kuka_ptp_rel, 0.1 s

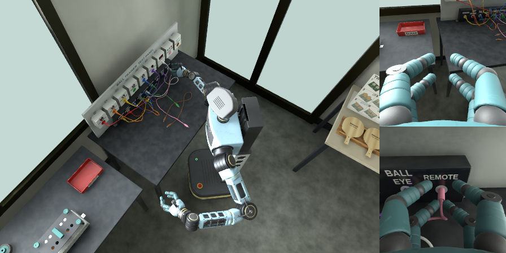R joints -19 6 63 98 64 -28 44, 298 -698 63, 73 -62 -28, -65 -76 0, 29, tips 19 -23 131, 19 22 131, -19 6 131, -19 -12 132. L joints -47 54 56 119 123 -64 31, 403 356 255, 58 -69 -42, -77 -64 0, 21, tips 19 19 131, 19 -19 131, -19 -19 131, -19 19 131. Torso joints 663. Base. Camera 343 672 1731, -7 -45 -89, -99 11 3

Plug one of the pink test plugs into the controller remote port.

R: PTP_REL {A1 0.03, A2 0.04, A3 -0.01, A4 -0.08, A5 0.02, A6 0.01, A7 -0.02}
R: GRIP(22.4)
R: SET_thumb({thumb_x 0.0, thumb_y 2.0, thumb_z 0.0})
R: SET_index({index_x 0.0, index_y -1.6, index_z 0.0})
R: SET_middle({middle_x 0.0, middle_y 14.0, middle_z 2.3})
R: SET_ring({ring_x 0.0, ring_y -10.4, ring_z 1.7})
L: PTP_REL {A1 0.00, A2 0.04, A3 -0.02, A4 0.03, A5 -0.03, A6 0.05, A7 0.05}
L: GRIP(21.8)
